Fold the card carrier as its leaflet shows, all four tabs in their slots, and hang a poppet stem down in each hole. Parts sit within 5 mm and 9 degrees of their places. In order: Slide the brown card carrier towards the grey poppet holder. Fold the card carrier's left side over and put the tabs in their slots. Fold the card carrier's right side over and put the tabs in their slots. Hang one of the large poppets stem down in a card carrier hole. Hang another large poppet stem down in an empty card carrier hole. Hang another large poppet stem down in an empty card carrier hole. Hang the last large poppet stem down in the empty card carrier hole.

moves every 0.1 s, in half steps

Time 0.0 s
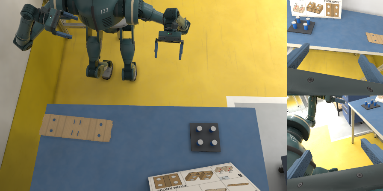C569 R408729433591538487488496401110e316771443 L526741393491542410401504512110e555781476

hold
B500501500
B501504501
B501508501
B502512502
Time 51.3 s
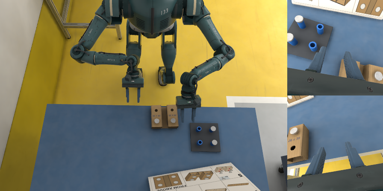C569 R480776349499557418400500502044e409755411 L553765317506573432400500491040e601749404

L597494481504490500505
L598500479504490500500
L595504480504492502500
L591506480504492502500
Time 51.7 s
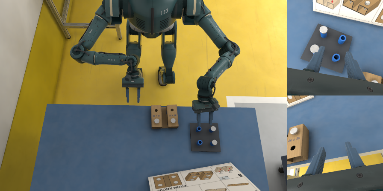C569 R480776349498557418400500502044e409755411 L572765313510575434401500485045e607748408

L576510484503494499500
L552510488503496499500
L528508495
L510502498500498500500
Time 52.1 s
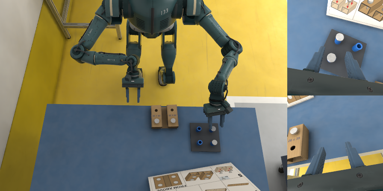C569 R480776349498557418400500502044e409755411 L584767311512576436402500482045e610747410

hold
L500500500
hold
L500510500
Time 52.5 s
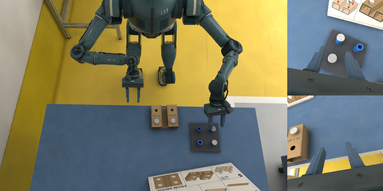C569 R480776349498557418400500502044e409755411 L585767311512576436402500481045e610747410

L499526497
L499542497
L501550498
L500546500
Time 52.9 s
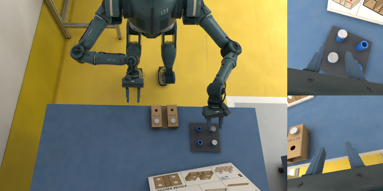C569 R480776349498557418400500502044e409755411 L585775310513576436402500481045e610751410

L500534500
L498518499
hold
hold
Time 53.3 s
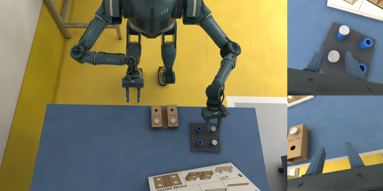C569 R480776349498557418400500502044e409755411 L584779310513576436402500481045e610753411

L500500500500500500468
hold
hold
hold
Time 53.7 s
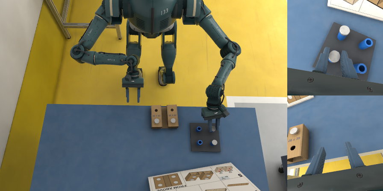C569 R480776349498557418400500502044e409755411 L585779310513576436402500481025e610753411

hold
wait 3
L500486500
L500472500
L500458500
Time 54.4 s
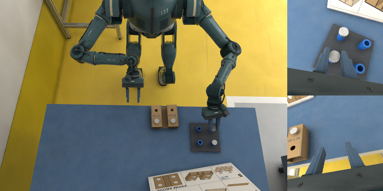C569 R480776348498557418400500502044e409755411 L585776310512576436402500481024e610752411

L497452501
L487452505500502500500
L468458512500504500500
L435466523500506500500
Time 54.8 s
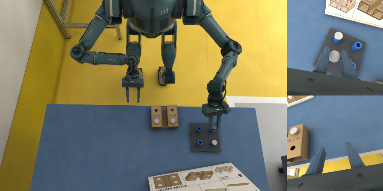C569 R480776349498557418400500502044e409755411 L583768311512576436402500482024e609748409

L406474532500510500500
L396484536500510500500
L394490535500510500500
L393496537500510500500
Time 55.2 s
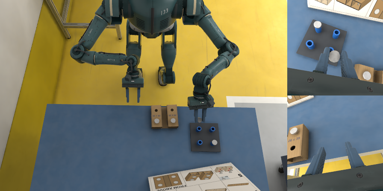C569 R480776349498557418400500502044e409755411 L561763318507576435401500489024e604747406

L390500538500512500500
L392504538500510500500
L390506538502510501500
L391510536502510501500
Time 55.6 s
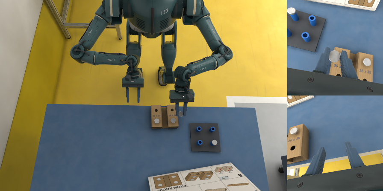C569 R480776349498557418400500502044e409755411 L538763326502576435400500496024e595748401

L393514537500512500500
L398518535500510500500
L408522533500510500500
L432520524
